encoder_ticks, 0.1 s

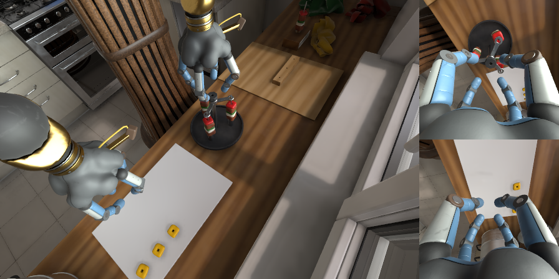R joints 70 67 -100 102 65 -86 78, 624 -408 190, 0 0 -100, 73 -68 0, 42, tips 0 -31 179, 30 0 179, 0 31 179, -31 0 179. L joints 19 84 -111 108 78 -72 -55, 549 -42 227, 0 0 -100, 83 56 0, 68, tips 0 44 179, 46 0 178, 0 -43 178, -43 0 179. Torso joints 528. Camera 904 -294 637, -44 26 -86, 66 74 -11
2842,2809,913,3204,2790,1075,2934,42,0,-31,179,30,0,179,0,31,179,-31,0,179,2269,3006,790,3273,2931,1225,1423,68,0,44,179,46,0,178,0,-43,178,-43,0,179,528

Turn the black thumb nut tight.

2841,2809,913,3204,2790,1075,2934,42,0,-31,179,30,0,178,0,31,179,-31,0,179,2298,3028,792,3330,2936,1219,1446,69,0,45,179,45,0,179,0,-44,178,-44,0,179,528
